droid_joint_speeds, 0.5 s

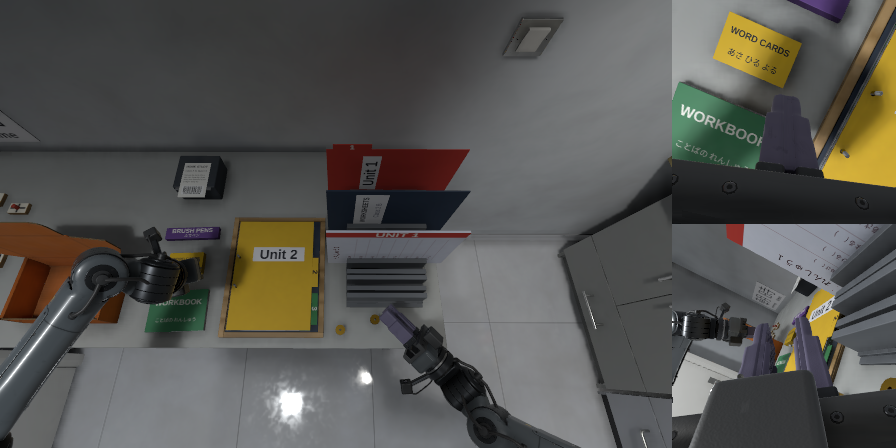R joints -6 49 -68 100 37 32 84, 324 -116 127, 70 71 10, 48 -37 -79, 20. L joints 7 48 -21 110 -72 -60 -62, 430 353 105, 35 16 -92, 26 -96 -7, 0. Torso joints 540. Base. Head 0 66. Camera 220 0 844, 41 0 -91, 0 -100 0

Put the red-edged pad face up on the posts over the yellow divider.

[0.27, 0.53, 0.03, -0.02, -0.28, 0.42, -0.13, 0.78, 0.00, 0.00, 0.00, 0.00, 0.00, 0.00, 0.00, 1.00, 0.000, 0.000, 0.000, 0.000, 0.00, 0.00]
